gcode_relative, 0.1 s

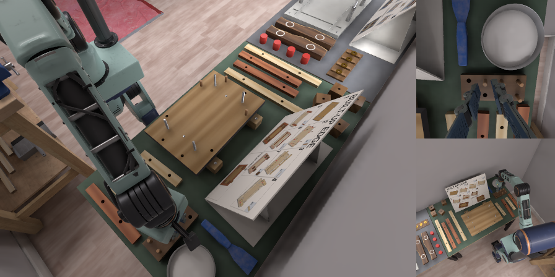R 607 -69 78, 0 0 -100, 40 -92 0, 26. Base. Camera 751 -44 706, -40 29 -87, 66 75 -5

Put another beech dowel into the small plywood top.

G91 G1 X-0.2 Y-0.7 Z-7.7
